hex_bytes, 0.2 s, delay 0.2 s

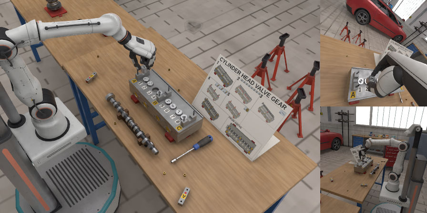R -81 967 1086, -1 100 -1, 99 2 12, 14, tips 22 42 176, 22 89 178, 10 64 89, -15 61 79, -31 59 72. Base. Camera 1178, 0 76 65, 100 0 0

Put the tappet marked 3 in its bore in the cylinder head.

6E48A28F57E6815695FFF800800800800800800800800800800800800800800800800800800
